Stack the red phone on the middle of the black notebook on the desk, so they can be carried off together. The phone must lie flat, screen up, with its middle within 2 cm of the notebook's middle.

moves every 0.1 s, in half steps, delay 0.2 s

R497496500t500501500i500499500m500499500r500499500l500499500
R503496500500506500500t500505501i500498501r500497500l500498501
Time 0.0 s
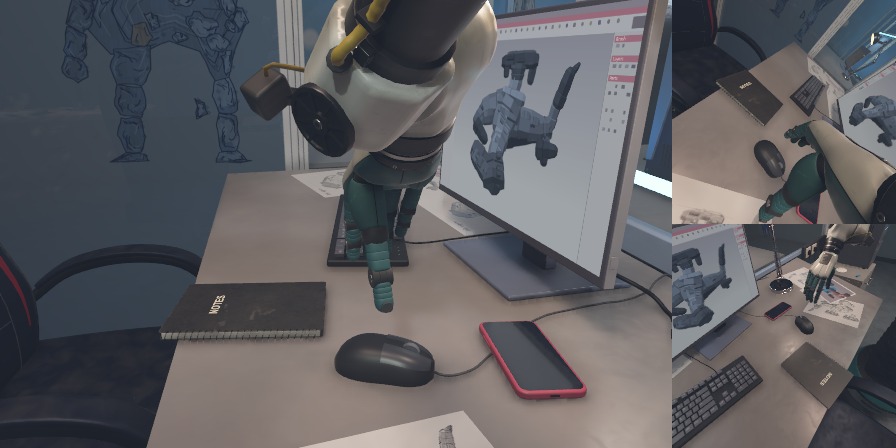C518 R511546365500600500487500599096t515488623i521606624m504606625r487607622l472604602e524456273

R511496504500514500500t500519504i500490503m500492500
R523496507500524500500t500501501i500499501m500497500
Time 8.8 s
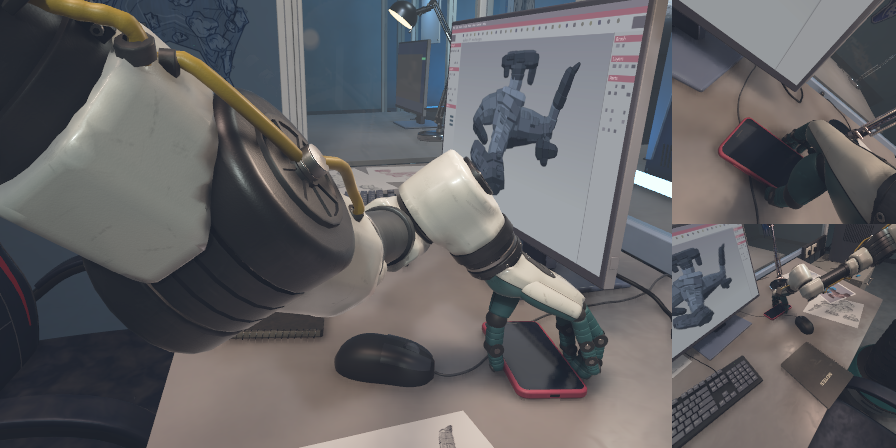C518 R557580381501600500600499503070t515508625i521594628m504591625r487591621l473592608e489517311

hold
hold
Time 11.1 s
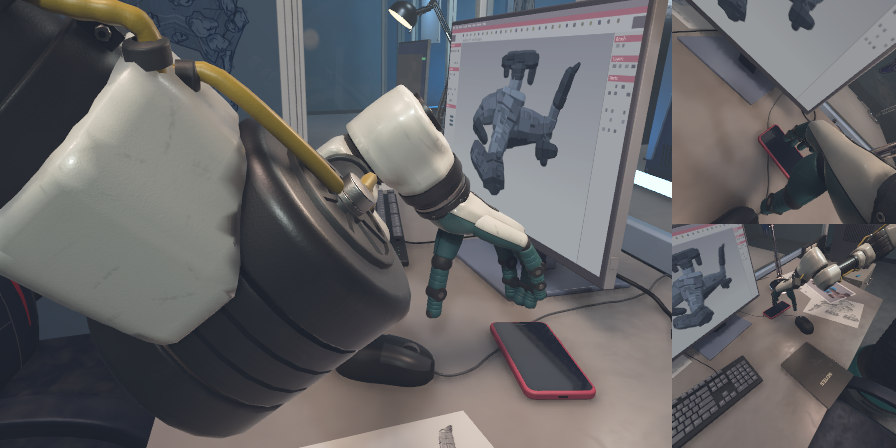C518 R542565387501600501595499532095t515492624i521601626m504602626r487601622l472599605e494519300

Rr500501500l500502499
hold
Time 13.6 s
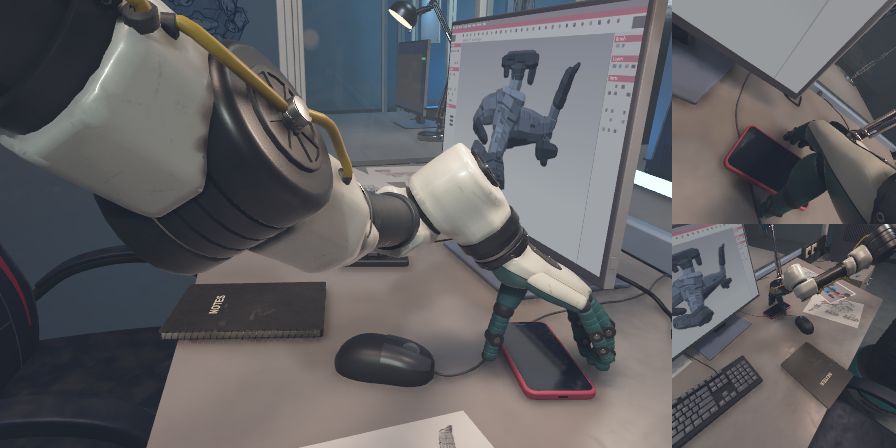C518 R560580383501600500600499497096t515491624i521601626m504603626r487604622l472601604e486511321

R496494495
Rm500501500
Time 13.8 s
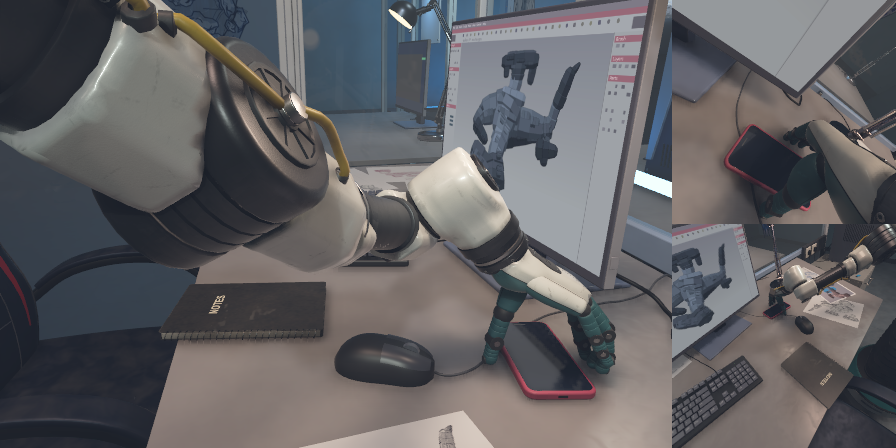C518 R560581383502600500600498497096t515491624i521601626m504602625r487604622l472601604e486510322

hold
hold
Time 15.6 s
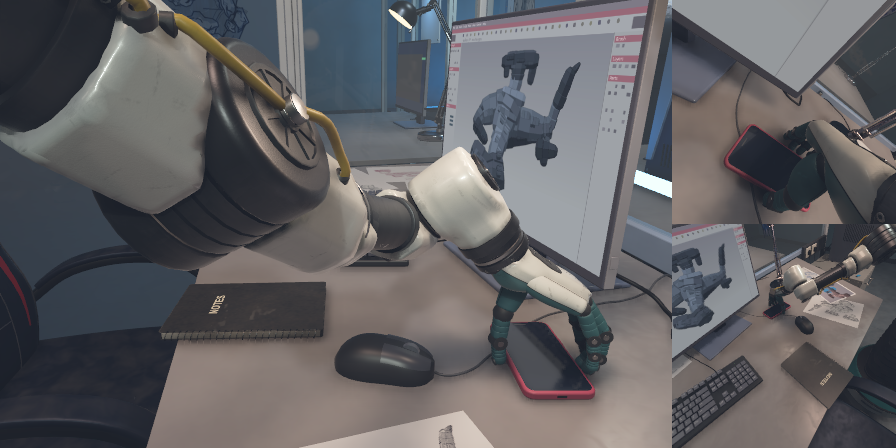C518 R560580383501600500600499497075t515505625i521598627m504590625r487591622l472590609e486511321

Rt500526496i500490501m500485498r501492500l500499501
R497496497t500526496
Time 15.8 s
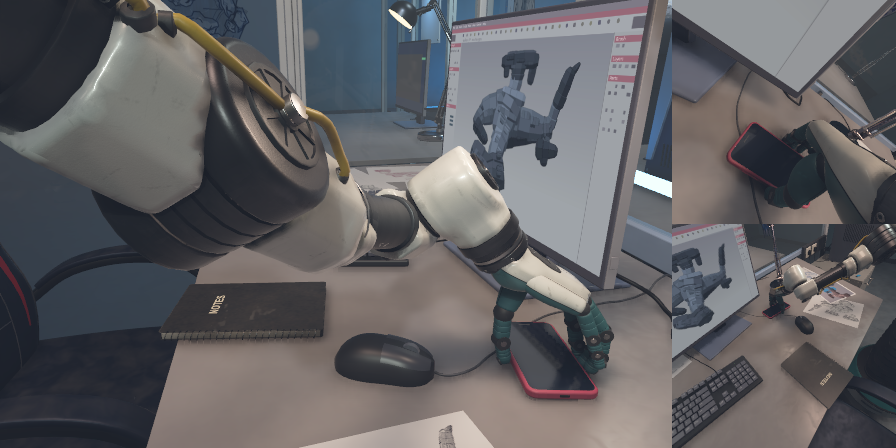C518 R560580383501600500600499497069t516509625i520594628m504593626r487593622l473594608e486511321

Rm501485498r501492500
Ri500492501
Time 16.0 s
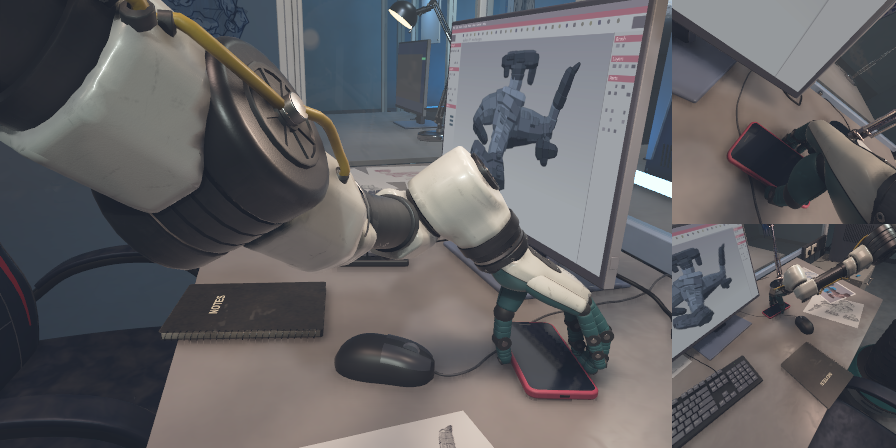C518 R560580383501600500600499497069t516508625i520593628m503592625r487591622l473593608e486511321

R496494495
R495490497
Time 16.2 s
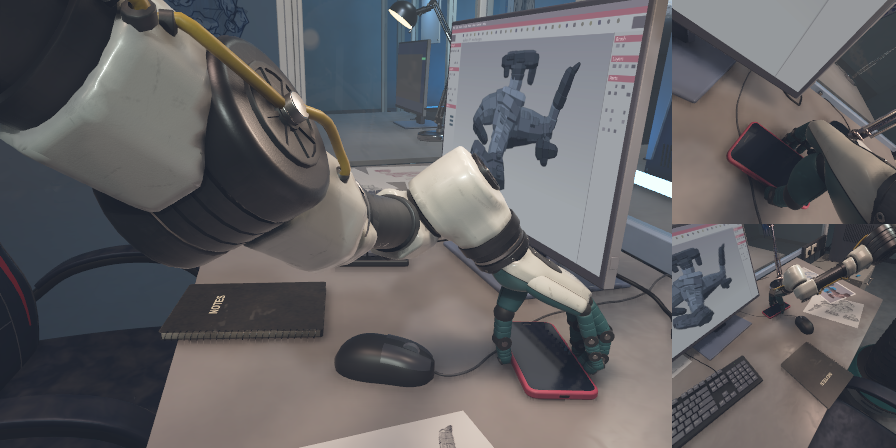C518 R560580383501600500600499497069t516508625i520592628m504591625r487591621l473591609e486511321

R497478497
R497462497
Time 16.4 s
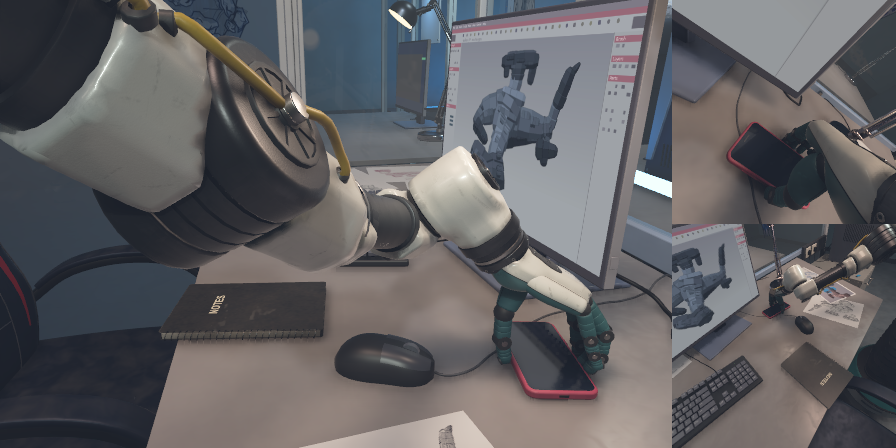C518 R560580383501600500600499497069t517508625i520593628m504591625r487591621l473591609e487511320

R490444500500494500500t498527496
R474428506500486500500
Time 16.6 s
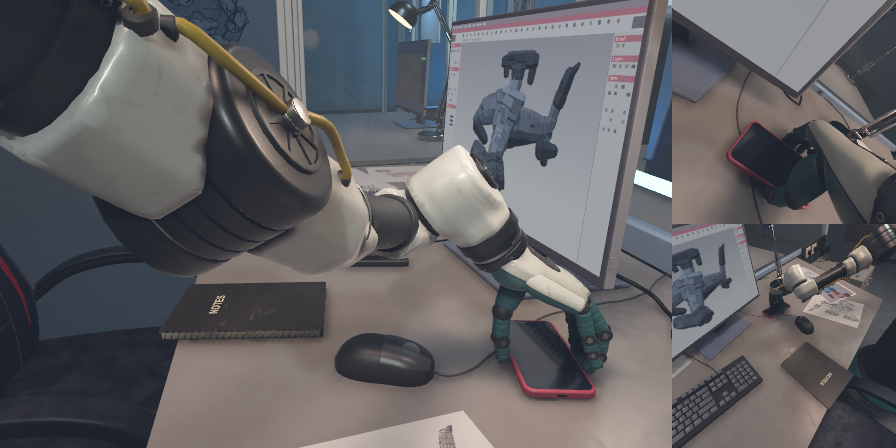C518 R560579383501600500600499497069t517508625i520593628m504591625r487591622l473591609e488512318

R449428516500474500500
R422442528500460500500
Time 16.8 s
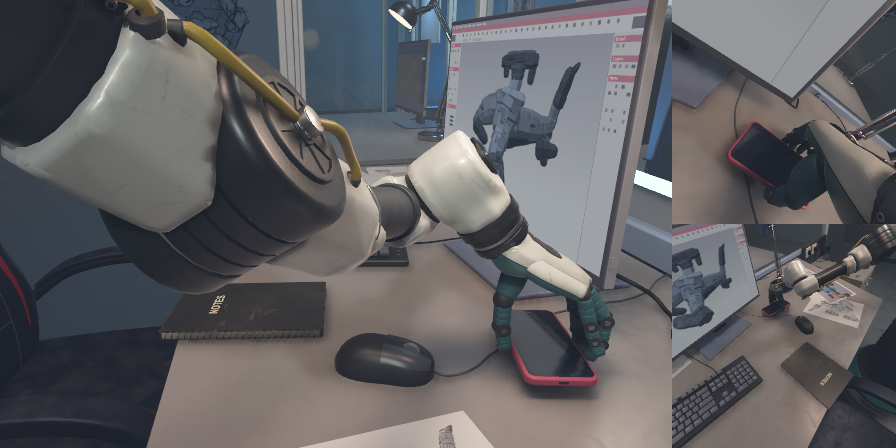C518 R559573384501600500600499500069t517508625i520593628m504591625r487591622l473591609e490514313

R400462535501450502500
R395474539501446502500t497527496
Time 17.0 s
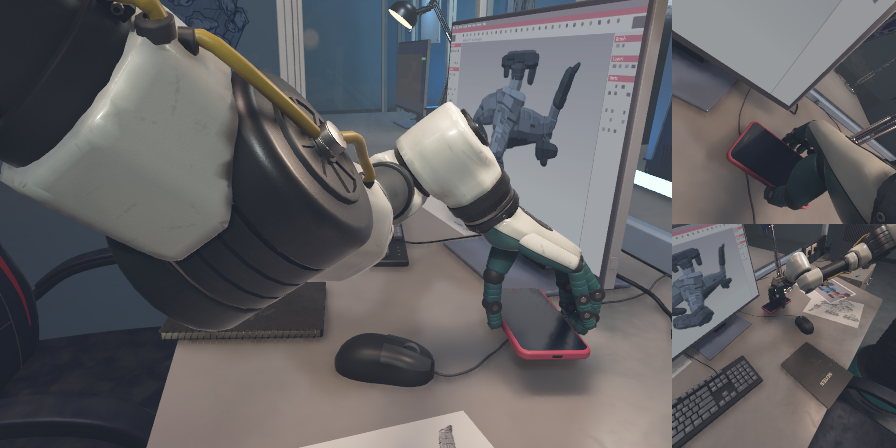C518 R553566386501600500600499510069t517508625i520593628m504591625r487591621l473591609e492516308

R391482540500444500500
R392486542500444500500
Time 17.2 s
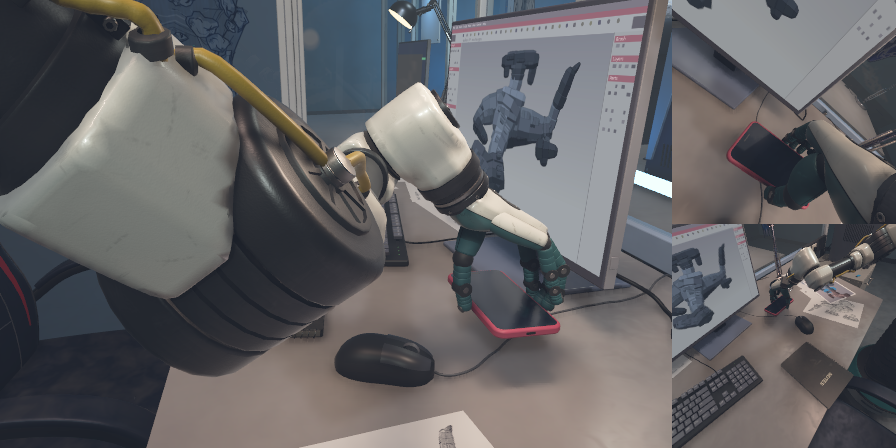C518 R543563390501600500596499527069t517508625i520592628m504591625r487591621l473591609e492519304

R392490542500444500500
R392492542501446502500
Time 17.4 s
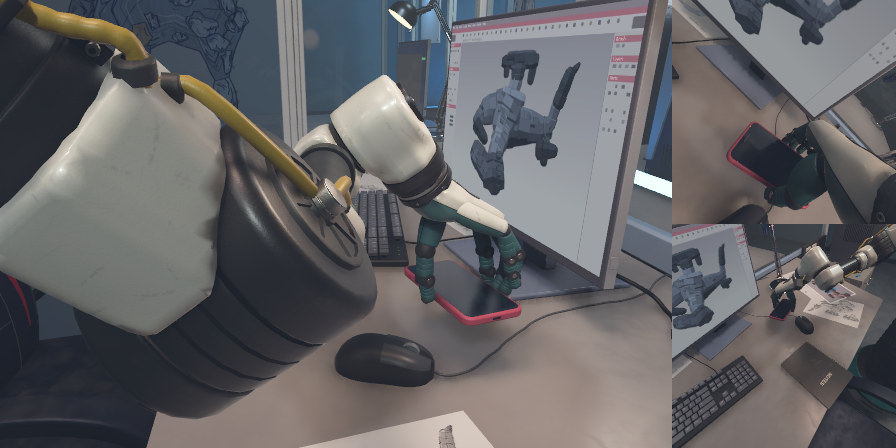C518 R532562394502600500589498545069t516508625i520592628m504591625r487591621l473591609e489522303

R394494541500448503500
R392494542501446502500
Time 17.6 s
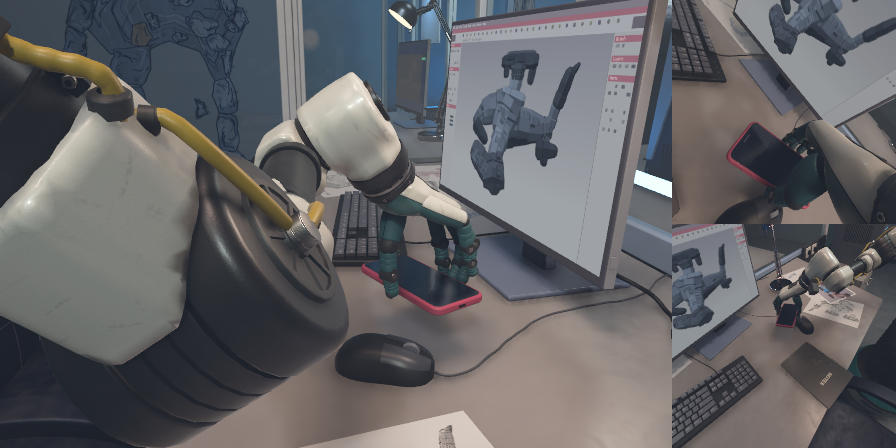C518 R522562398502600500579498562069t516508625i520592628m504591625r487591621l473591609e485524303

R392496542500446500500
R394500541500446500500
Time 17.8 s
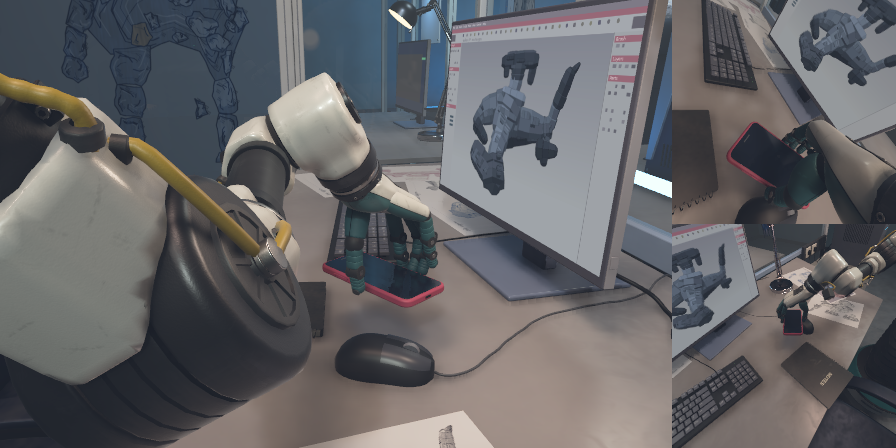C518 R511562402501600500566499575069t516508625i520592628m504591625r487591621l473591609e481526304

R394502541501446502500
R395506539501446502500
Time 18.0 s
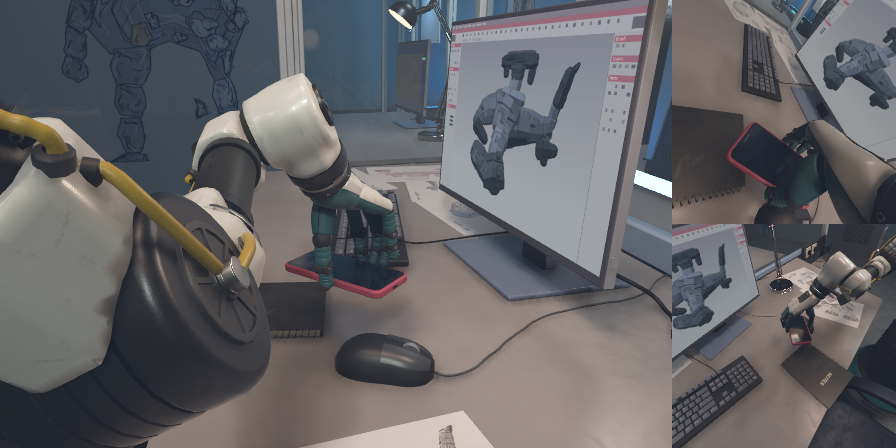C518 R500562407501600500551499586069t516508625i520592628m504591625r487591621l473591609e475528307

R400512535501450502500t497527496i501493501
R409518533500452500500
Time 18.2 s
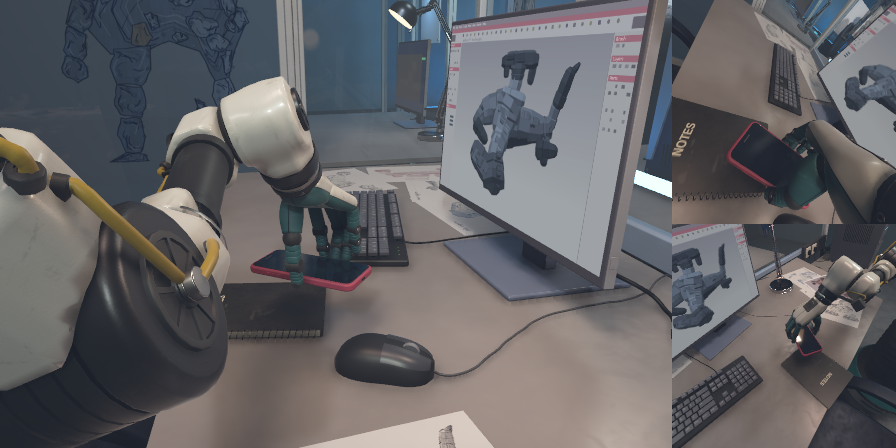C518 R490563411501600501534499594069t516508625i520592628m504591625r487591621l473591609e470529309

R429530524500460500500
R454538517501472502500
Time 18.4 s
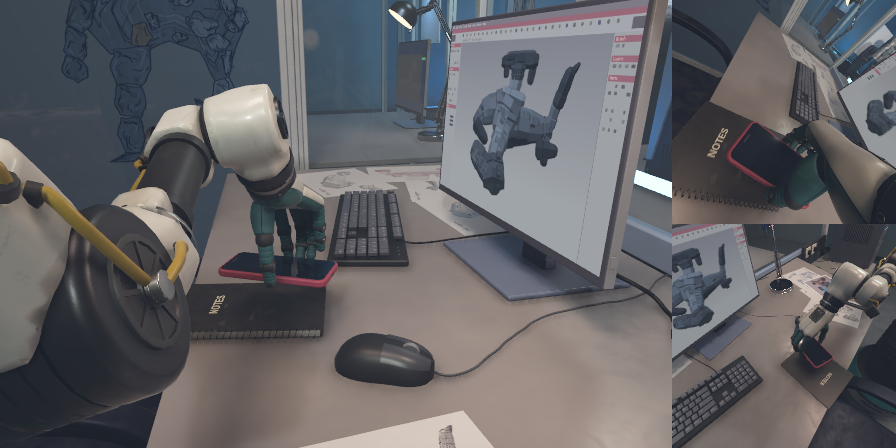C518 R480564415500600501517499599069t516508625i521592628m504591625r487591621l473591609e465529312

R478540505501486502500
R493526501
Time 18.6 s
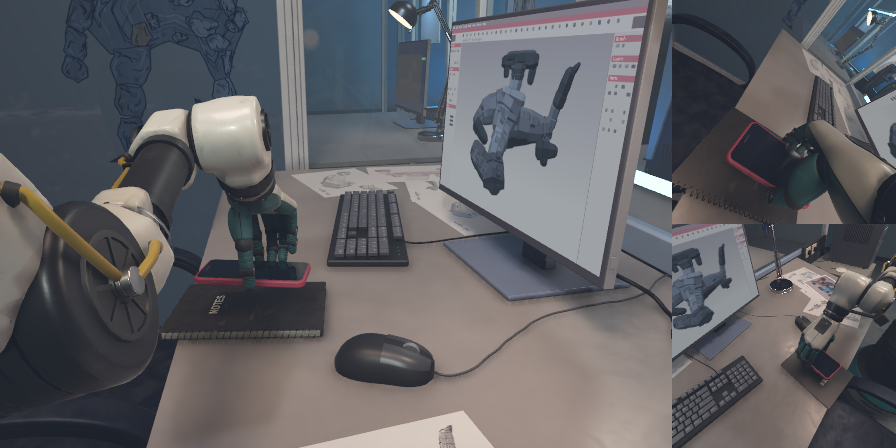C518 R473568417501600501503499600069t515508625i521592628m504591625r488591621l473591609e462529314

R497514497502498499500
hold
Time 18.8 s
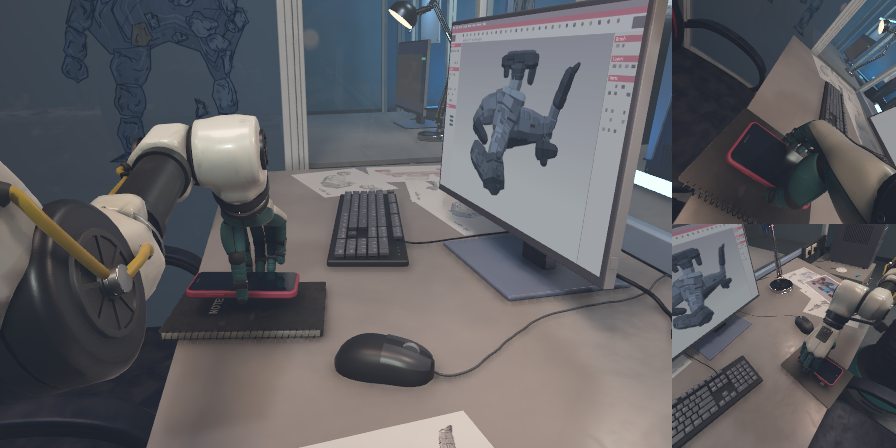C518 R472573418500600501499499600069t515508625i521592628m504591625r488591621l473591609e461529314

hold
hold
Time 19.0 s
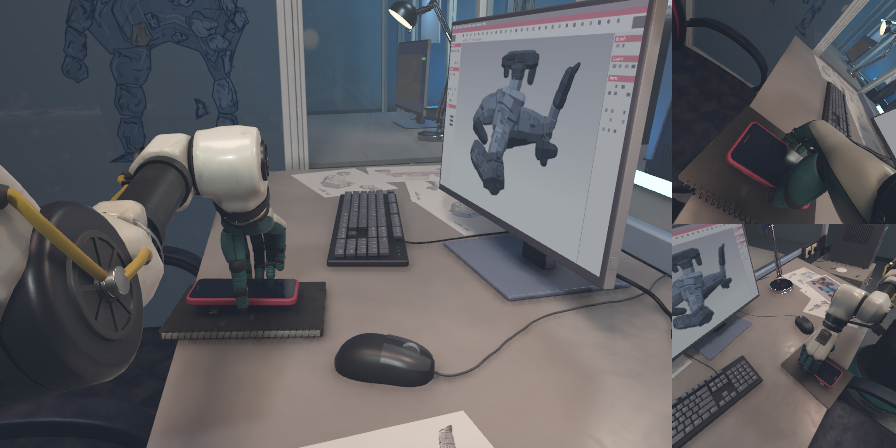C518 R472574418500600501499499600069t515508625i521592628m504591625r488591621l473591609e461529314

R499496498
R499500498
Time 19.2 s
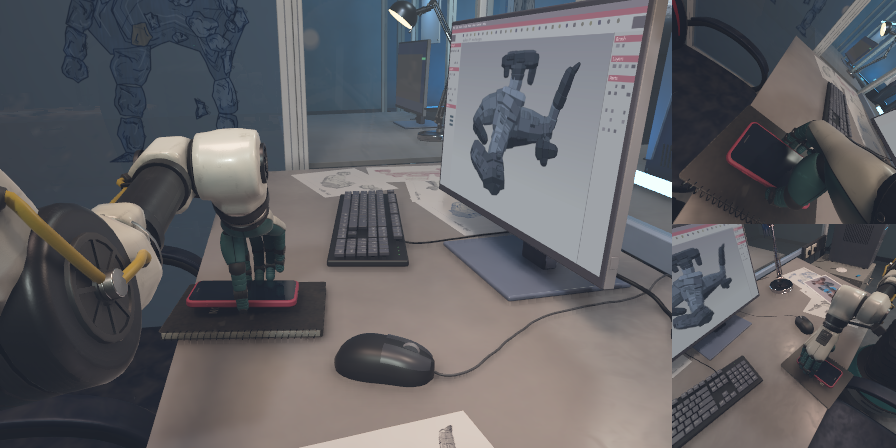C518 R472574418500600501499499600069t515508625i521592628m504591625r488591621l473591609e461529314

R500502497
R499504496
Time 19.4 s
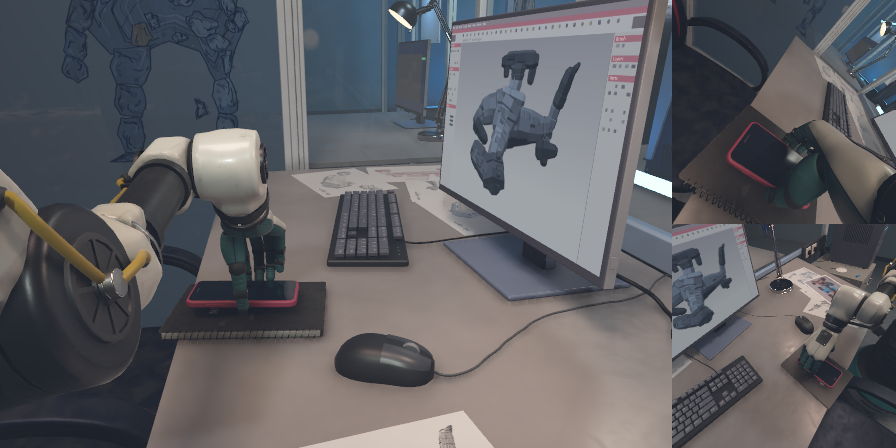C518 R472575418500600501499499600069t515508625i521592628m504591625r488591621l473591609e461529314

R499506496
R499506496
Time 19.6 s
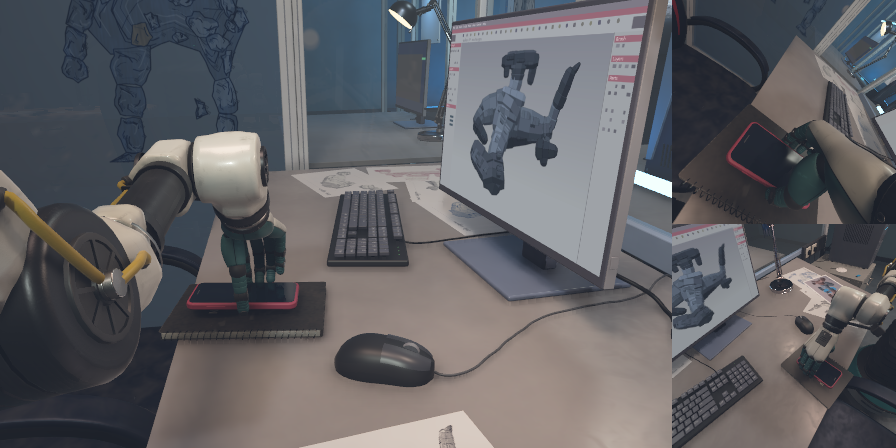C518 R472575418500600501499499600069t515508625i521592628m504591625r488591621l473591609e461529314

R500506497
R499504498
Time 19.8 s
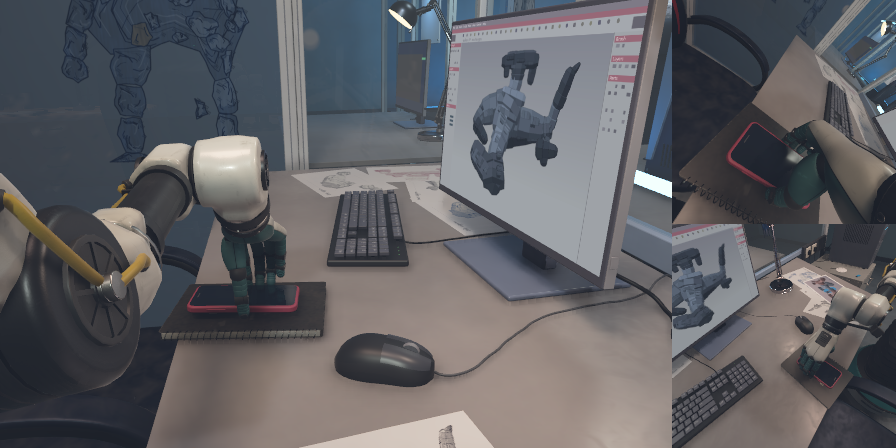C518 R472576418500600501499499600069t515508625i521592628m504591625r488591621l473591609e461529314

R499504498
R499494498
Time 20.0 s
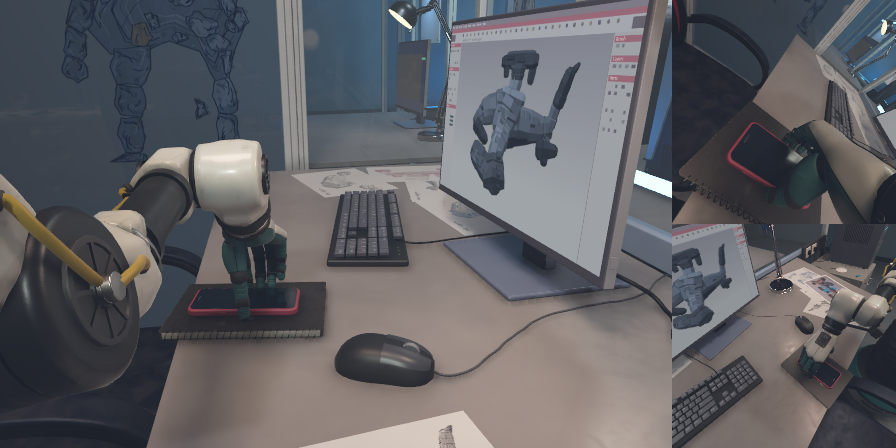C518 R472577418500600501499499600069t515508625i521592628m504591625r488591621l473591609e461529314

hold
hold
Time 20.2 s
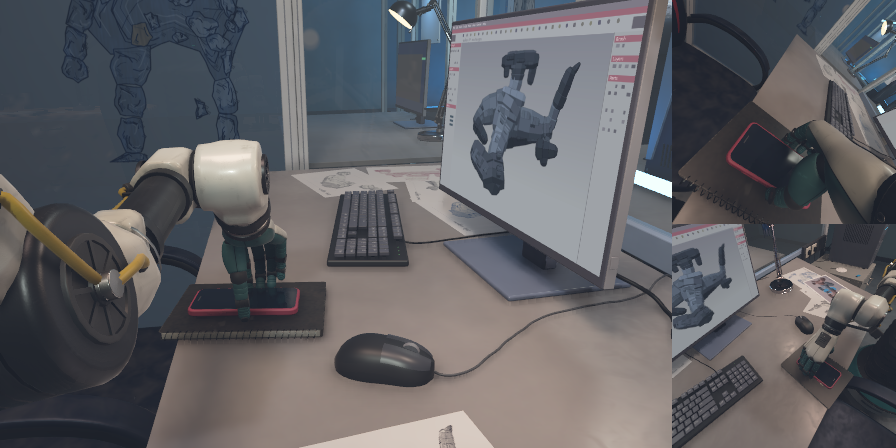C518 R472577418500600501499499600069t515508625i521592628m504591625r488591621l473591609e461529314

hold
hold
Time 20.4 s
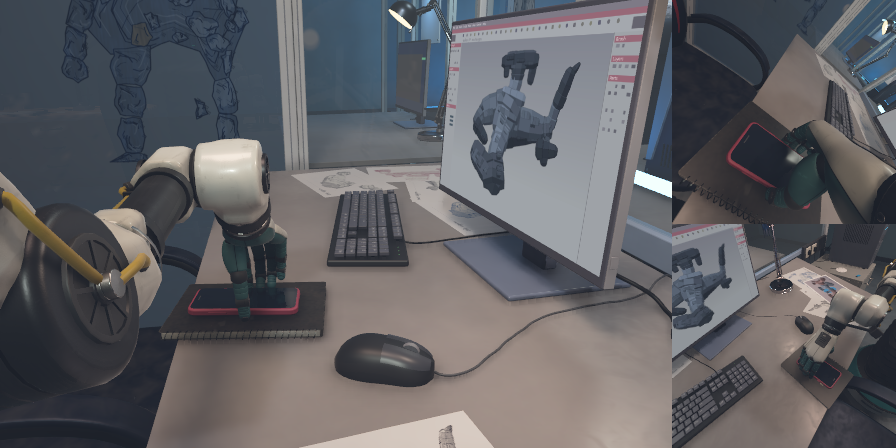C518 R472577418500600501499499600069t515508624i521592628m504591625r488591621l473591609e461529314

hold
R497496497t499514499i500497500m501493499r500496500l500501500
Rt500499500i500499500m500499500r500500501l500501500
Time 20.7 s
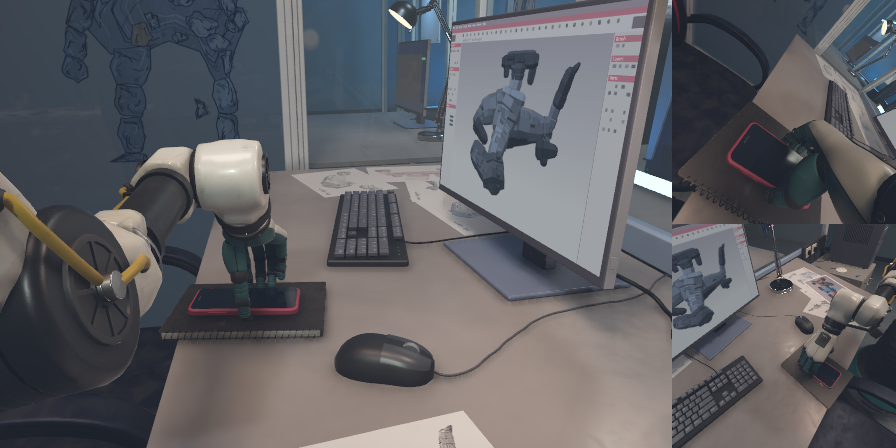C518 R472577418500600501499499600069t515508624i521592628m504591625r488591621l473591609e461529314

Rt500498500i500502500m500502500r500502500l500502499
R499496498t500497500i500504500m500504500r500504500l500503499
Rt500487500i500507499m500511500r500510500l500508497
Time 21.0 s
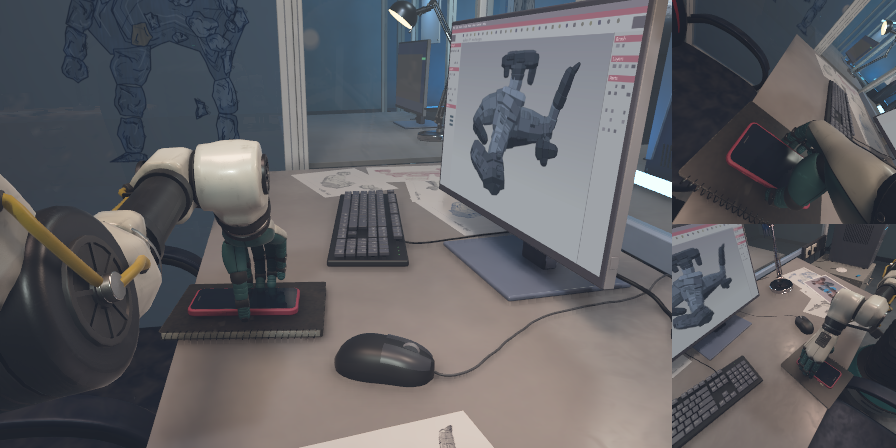C518 R472577418500600501499499600072t515505624i521592628m504592625r488592622l473592608e461529314

Rt500484499i500508498m500510500r500511500
Rt500489499i500508498l499508496
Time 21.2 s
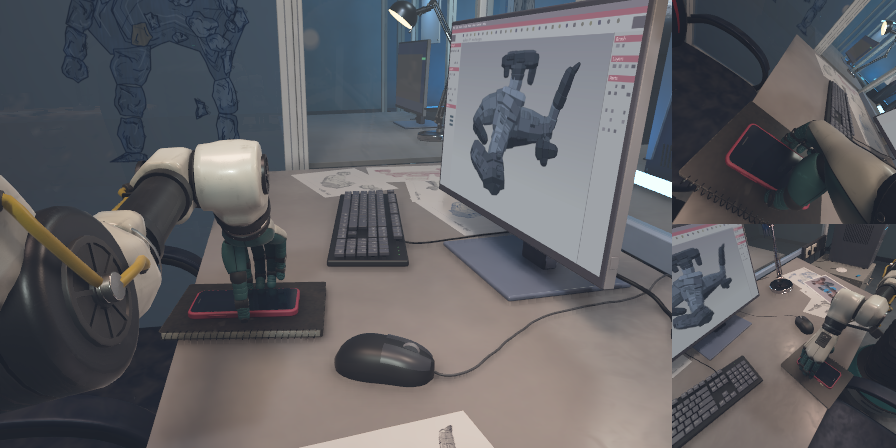C518 R472577418500600501499499600076t515503625i521595627m504594625r488594622l473592608e461529314

Rt500497499i500506498l499506497
hold
